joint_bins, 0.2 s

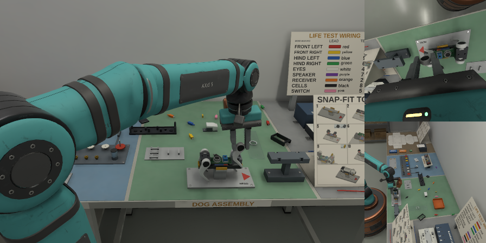R joints 25 -12 112 -5 75 -41, 496 -223 157, 3 -12 -99, -30 95 -12, 28. Camera -208 -238 616, 84 24 -48, 27 -96 0

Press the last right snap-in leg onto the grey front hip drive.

128 129 135 128 121 129 51
